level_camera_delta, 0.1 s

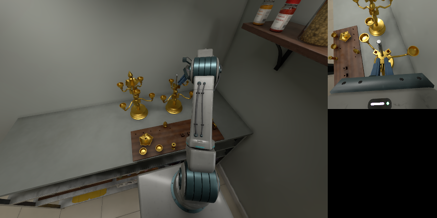R 115 520 714, -58 82 -5, -8 0 100, 11. Base. Camera 783, 0 75 66, 100 0 0

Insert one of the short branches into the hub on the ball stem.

R501506500500500500489 B500500500
